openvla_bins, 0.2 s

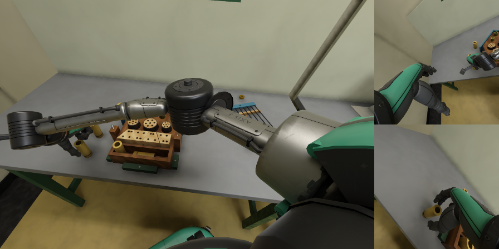R -364 69 508, -3 67 74, -23 -72 65, 52, tips 15 13 124, 24 80 126, 6 80 125, -10 40 66, -21 39 59. L -469 -8 125, -4 67 74, 31 71 -62, 96, tips 15 12 123, 21 -106 124, 4 -106 125, -13 -107 122, -28 -104 102. Base. Head -28 43. Camera 505, 4 -67 -74

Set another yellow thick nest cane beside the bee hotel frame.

129 113 111 128 128 128 138 128 128 128 128 128 128 128 128 128 128 128 128 128 128 128 128 128 128 128 128 128 255 128 128 128 128 128 128 128 128 128 128 128 128 128 128 128 128 128 128 128 128
